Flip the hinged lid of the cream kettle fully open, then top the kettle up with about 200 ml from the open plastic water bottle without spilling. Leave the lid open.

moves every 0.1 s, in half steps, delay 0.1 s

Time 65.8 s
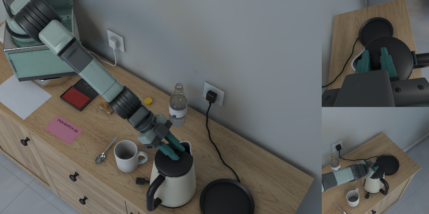C554 R511774402567565464446509416023e415693462

R496486495517500487500
R494478491526500481500
R491472488532500475500
R487468483536500471500
R485468479538500469500
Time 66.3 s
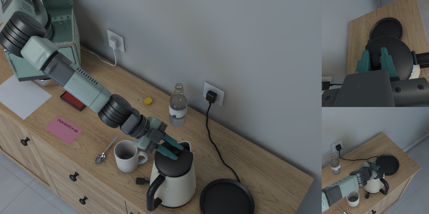C554 R509768399580557481452541423023e399702451

R481470477538502469500
R479472473538502469500
R475476471539500470500
R475482471539500470500
R475486468538502469500
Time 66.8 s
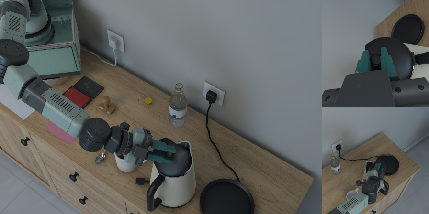C554 R504761393594535498469578445023e389721445

R473490467538502469500
R470494468536500471500
R474498470535500472500
R481502477527500479500
R486504484518500485500
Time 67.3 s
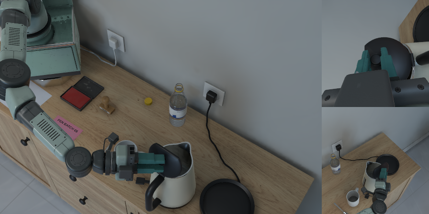C554 R498759385600509504493596474023e388737444

R491504492511500493500
hold
hold
R498504499501498498500
R495504497504498498500
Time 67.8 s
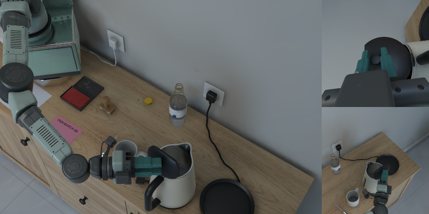C554 R497759384600504505498598480023e390740444

R496504495505500496500
R498504496504500498500
R498504499503500499500
hold
hold
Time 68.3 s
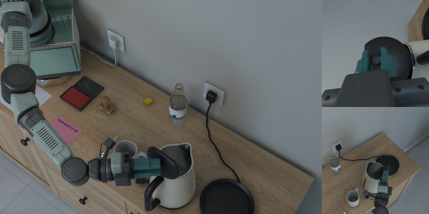C554 R497760384600501506500598483023e391742444

R498504499500500500521
hold
hold
hold
hold
hold
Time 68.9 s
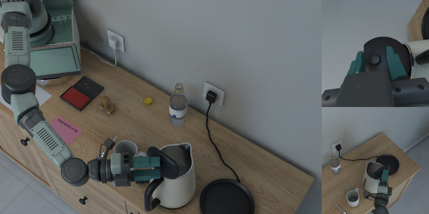C554 R497760384600501506500598483044e391742444

R490498497
R473498491
R453502497497500501507
R433508513490498501500
R436516541478492501520
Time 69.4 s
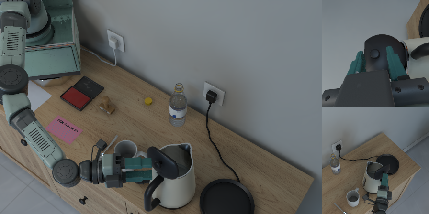C554 R489760383600501506500598481050e385741444

R455524571465486500500
R476530593458482500516
R490534601458482500500
R501536606461482499516
R507538607461482499500
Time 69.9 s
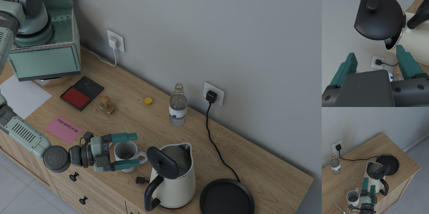C554 R480768405598505518504586449086e363742444

R513538606461482499500
R517538604462482498500
R521540600462480498500
R523540593459480498500
R527540591457478497500
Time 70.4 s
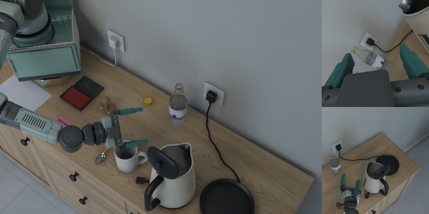C554 R486780436594514532518558420094e358747446

R529542588457476497500
R532542578455476496500
R533540569454478495500
R530538558456478495500
R530538546456478495500
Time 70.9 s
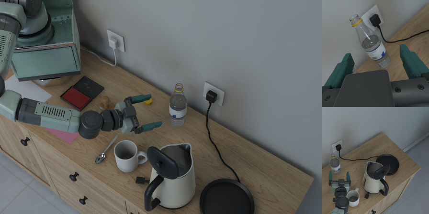C554 R494790455587526542537523410094e365749445

R529536534464482497500
R527532526476490497500
R518522513488496500500
R508510507496498500500
hold
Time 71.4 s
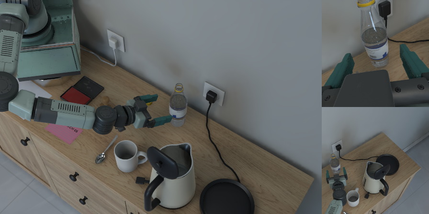C554 R500798463583534545547500412094e375750444

R500500500
hold
R505502503
R518508509
R532516517
R547524526
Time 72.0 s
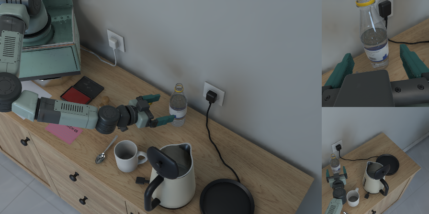C554 R503799464583534545548500412094e377751444

R556526531
R559526534
R552522529500500500494
R539516521
R523508509
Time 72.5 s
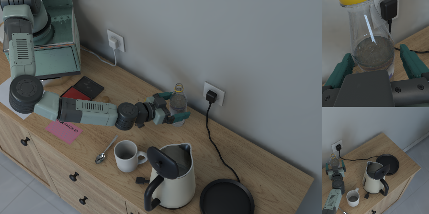C554 R517806472583534545548500412094e392757447

R510504506500500500494
R502502501499500502494
R500500500
R500498500500500500494
hold
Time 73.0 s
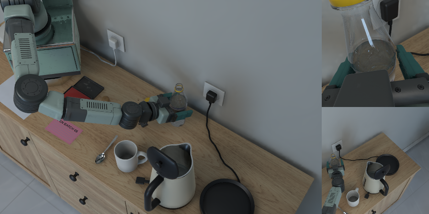C554 R519806473582534545548500412076e395757448

R500500500500500500494
hold
R500500500500500500494
hold
R500500500500500500494
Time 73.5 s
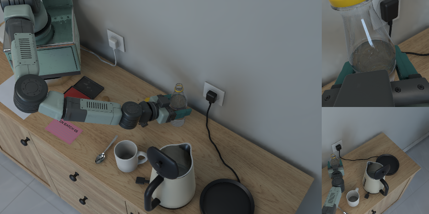C554 R520806473582534545548500412067e395757448

hold
R500500500500500500494
hold
R500500500500500500504
hold
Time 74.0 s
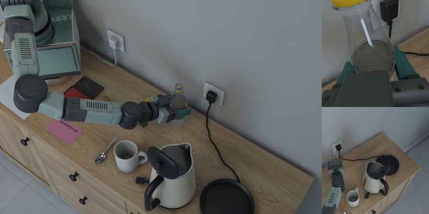C554 R520806473582534545548500412064e395757448

hold
R499486497
R497470493500502500500
R495454481503504502504
R492448467510508503500
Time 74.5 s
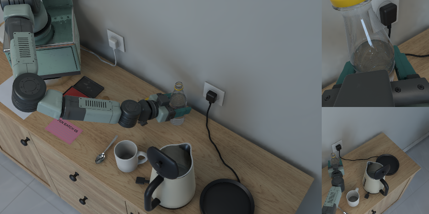C554 R519801471583535544546501411064e394752446

R491454462518510509500
R492462463528510512500
R492470463531510514500
R491472462531510514500
R491474462532510513500
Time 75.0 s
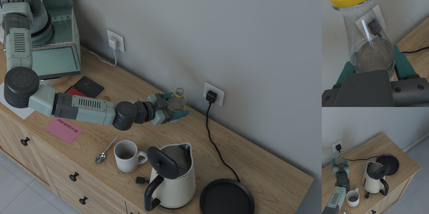C554 R516791461583533544536528411063e391744445

R492474460530510511500
R491474457530510511500
R491474457533510511500
R492476460533510511500
R491478462532510510500
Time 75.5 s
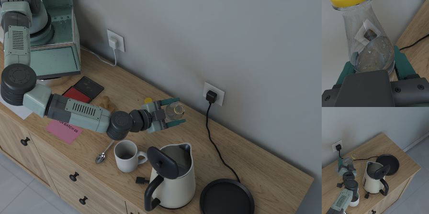C554 R514784449584528546523558422064e391741444

R491478462534510509500
R490480463534510509500
R492482467534510509500
R491484469535510507500
R492484474534508506500
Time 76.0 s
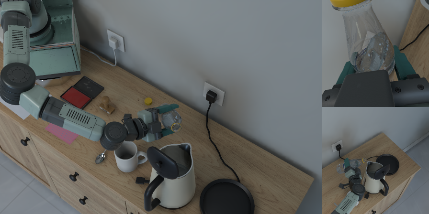C554 R511779440587520546511582443064e390740444

R492486479534508506500
R494490487532506505500
R495494490527504505500
R496494495520502502500
R495496497513502501500
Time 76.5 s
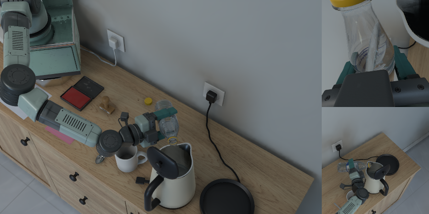C554 R509777436588512546505594465064e390742444

hold
R500498500
R500498500502500501500
hold
R500498500
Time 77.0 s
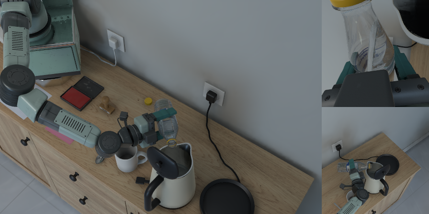C554 R509777436588511546504595469064e389742444

hold
hold
hold
hold
hold
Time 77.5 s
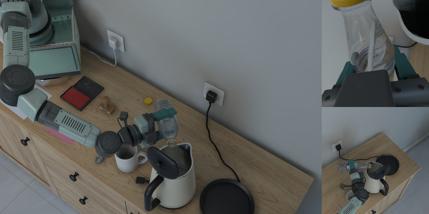C554 R509777436588511546504595469064e389742444

hold
hold
hold
hold
hold
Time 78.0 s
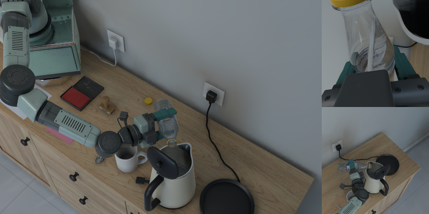C554 R509777436588511546504595469064e389742444

hold
hold
hold
hold
hold
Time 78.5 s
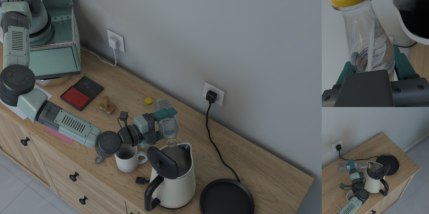C554 R509777436588511546504595469064e389742444

hold
hold
hold
hold
hold
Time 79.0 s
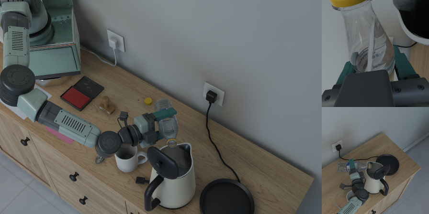C554 R509777436588511546504595469064e389742444

hold
hold
hold
hold
hold
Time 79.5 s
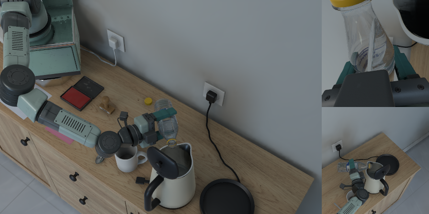C554 R509777436588511546504595469064e389742444

hold
hold
hold
hold
hold
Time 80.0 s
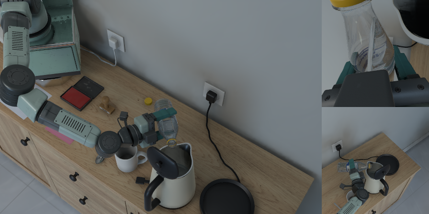C554 R509777436588511546504595469064e389742444

hold
hold
hold
hold
R499496502506500501500
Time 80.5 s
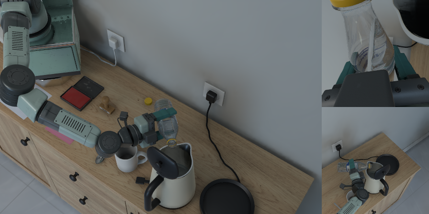C554 R509777436588511546504595469064e389742444

R499494502511500502500
R499490502515500502500
R501488503521500504500
R501486503522500502500
R499484502520500502500
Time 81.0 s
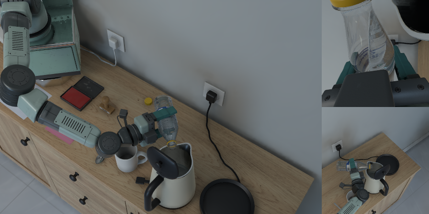C554 R509774436588505547502599485064e389743444

R500486500515500502500
R500492500511500502500
R500496500507500500500
R500494500504500500500
R500494500504500500500
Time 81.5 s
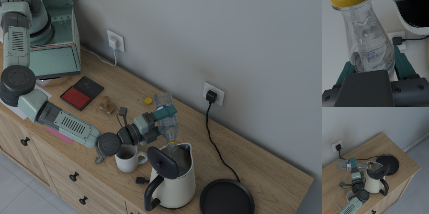C554 R509772436588502547501600494064e389743444

R500496500504500500500
R500496500504500500500
hold
R500496500502498501500
hold
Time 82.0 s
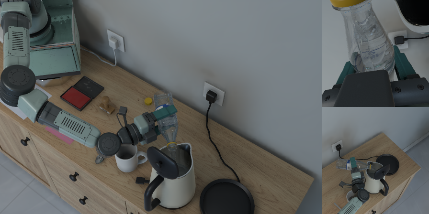C554 R509771436588501547501600497064e389742444

R500496500503500502500
hold
R500498500503500499500
R500498500503500499500
R500496500504500500500
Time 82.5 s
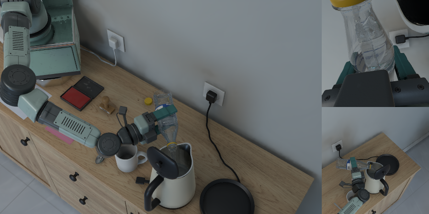C554 R509771436588500548500600500064e390742444

R501496498
R501496498503500499500
R500496500503500499500
R500496500503500502500
R500496500503500502500
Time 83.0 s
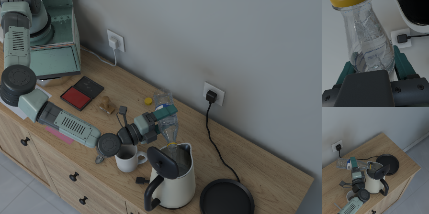C554 R509770436588499548500600503064e390742444

R500496500
R500496500503500499500
R501496498504500500500
R501498498504500500500
R500496500
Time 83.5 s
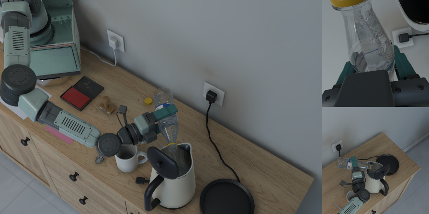C554 R509769436588498548499600505064e390742444

R500496500503500499500
R498496499504500500500
R500496500
R501496498503500502500
hold
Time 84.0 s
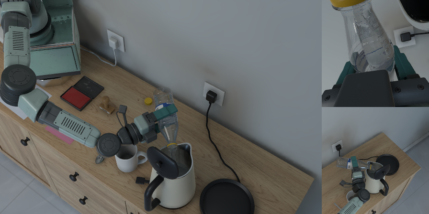C554 R509768436588497548499600508064e390742444

R499504502496500500500
R499510502488500497500
R499518502479500496500
R501522503476500497500
R499518502479500496500
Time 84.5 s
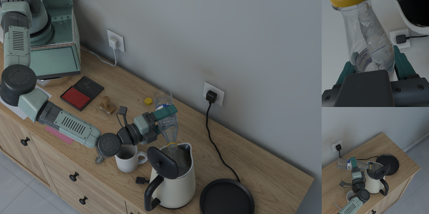C554 R509772436588502548501600495063e390742444

R499512502483500497500
R500506500
hold
hold
hold
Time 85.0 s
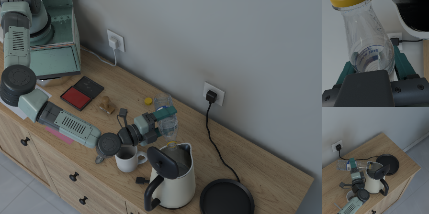C554 R509774436588504548502599488063e390742444

hold
hold
hold
hold
hold
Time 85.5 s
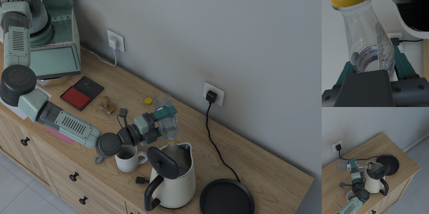C554 R509774436588504548502599488063e390742444

hold
hold
hold
hold
hold
